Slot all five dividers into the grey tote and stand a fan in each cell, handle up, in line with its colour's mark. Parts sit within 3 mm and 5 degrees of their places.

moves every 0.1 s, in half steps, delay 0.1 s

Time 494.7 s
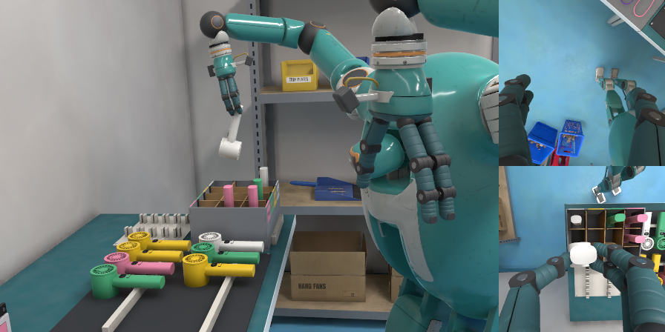C513 R486541612527596492488495401020t500481644i512521647m488517646e541497638 L540543401500600500466500594126t500575645i512426647m488426647e608505379

R499514509498500482500t500528486
R499508502501500488500
R500504500501500491500
R498504499500498493500e485500494
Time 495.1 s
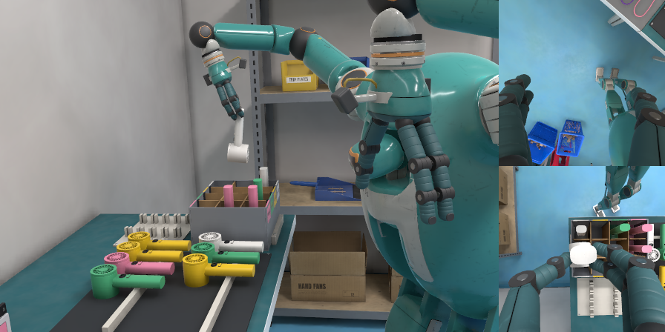C513 R486544613538592491487496401020t500481644i512521647m488517646e536500638 L540543401501600500466500594126t500575645i512426647m488426647e608505379

R497506500499498492500e487494491
R498508499498500489500e484494488
R500506497499500492500e485494489
R498506499499500492500e488492489
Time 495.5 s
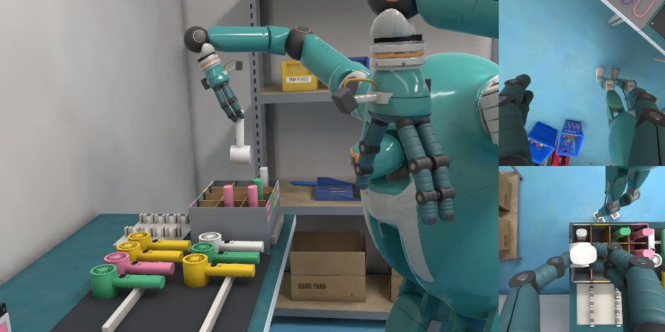C513 R486545613544589490488496401020t500481644i512521647m488517646e533498635 L539544401501600500466500594126t500575645i512426647m488426647e608505379

R498506496497500493500e488492489
Re493494493
hold
hold
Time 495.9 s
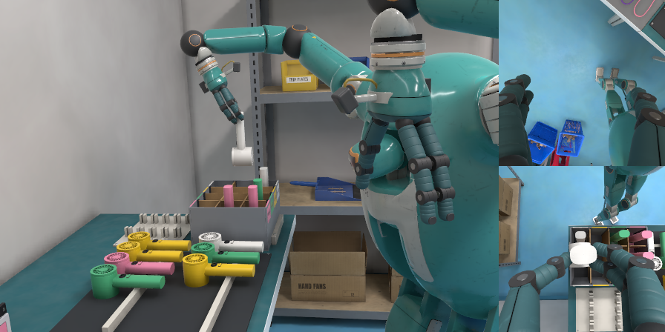C513 R485546613547588489487495401020t500481644i512521647m488517646e531497634 L539544401501600500466500594126t500575645i512426647m488426647e608505379

hold
R500512503501500498500t500526488i500473488m500482492e500496497
R500528503501502498500t500521491i500477490m500486494e500488493
R499540502501504498500t500518493i500480492m500488496e499488492
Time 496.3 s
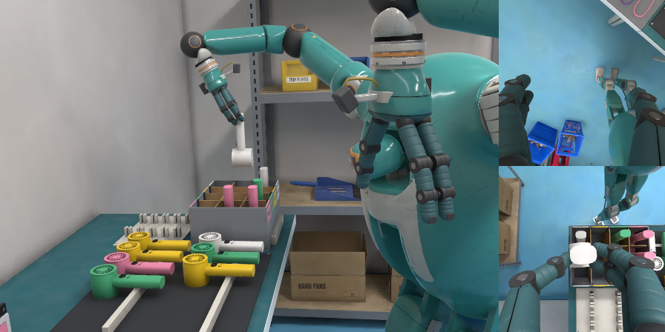C513 R486549613547587489486495401021t500481644i512521647m488517646e531496633 L540543401501600500466500594126t500575645i512426647m488426647e608505379

R498544503503504500500t500516495i500481493m500490497e497488490
R498542503t500514495i500483493m500492497e495488489
R499536502t500513496m500493498e495488489
R500528500i500483494m500494498e496496495
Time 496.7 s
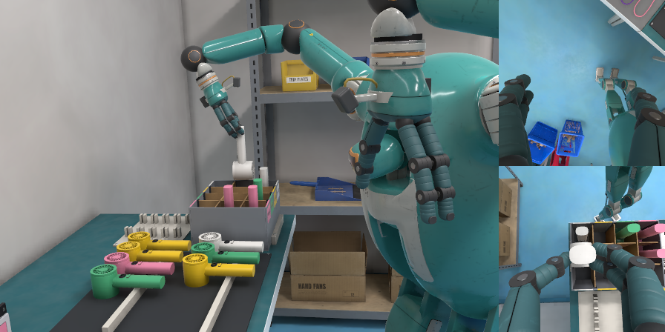C513 R485558614548587489484497401021t500480645i512521647m488517646e530494631 L539544401501600500466500594126t500575645i512426647m488426647e608505379

R500520500t500513496i500484494m500495498e499504502
R500512500t500512495
R500504500t500512496i500485495
Rm500496499
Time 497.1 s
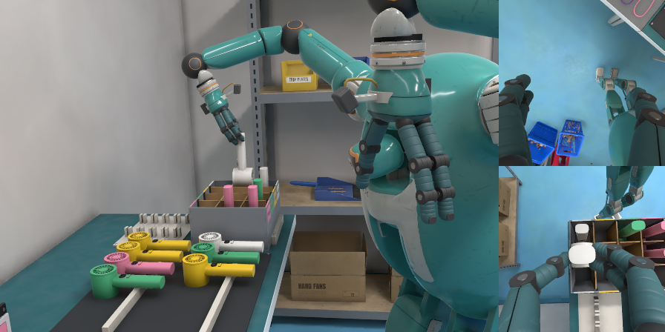C513 R485561614547587489484497401022t500479645i512520647m488517645e530494631 L539543401501600500466500594126t500575645i512426647m488426647e608505379

hold
R500500500
R500510500500502500500
R501520498498504499500
R498524499e494508501
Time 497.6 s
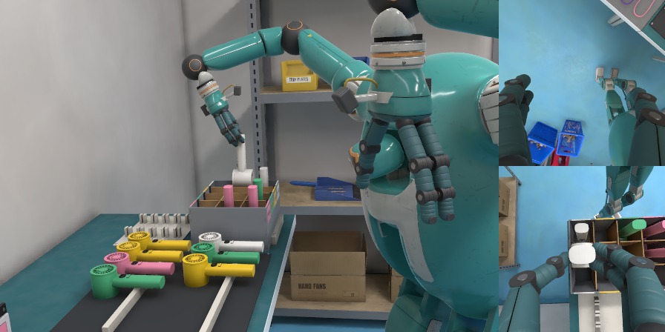C513 R485564614548587488483496402022t500479645i512521647m488517646e530496632 L540544401501600500466500594126t500575645i512426647m488426647e608505379

R498526499e489502495
R498538499e486506495
R498550499e481506492
R497558500501500498500
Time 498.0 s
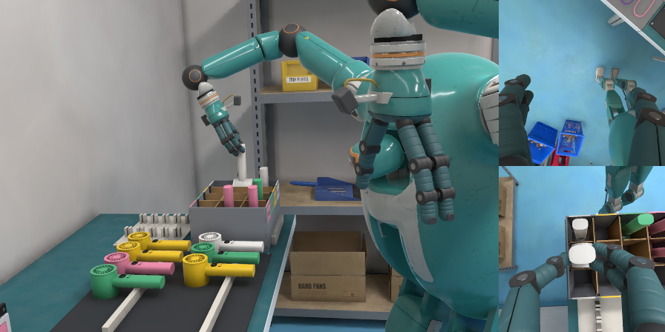C513 R485572614548587488482496402022t500479645i512521647m488517646e527497630 L539544401501600500466500594126t500575645i512426647m488426647e608505379

R496558499
R498552499498498499500
R498542499
R499528502
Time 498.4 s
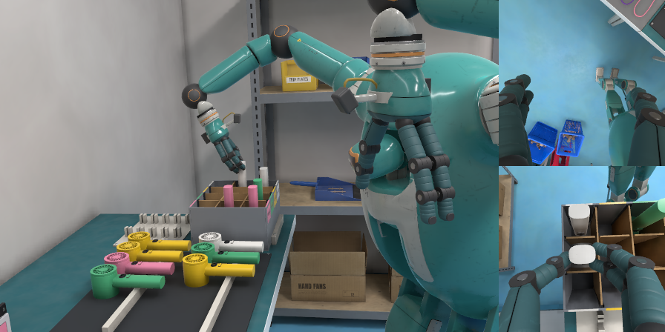C513 R485584614549586488483496402022t500479645i512521647m488517646e521497626 L539544401501600500466500594126t500575645i512426647m488426647e608505379

R499516502
R500508500
hold
hold
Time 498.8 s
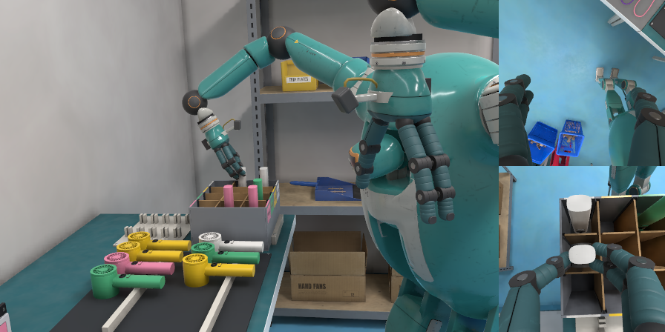C513 R485586614549587488483496402022t500479645i512521647m488517646e520498625 L539543401501600500466500594126t500575645i512426647m488426647e608505379

R500498500
hold
R500498503501502498500
R499496504
hold
R500500500
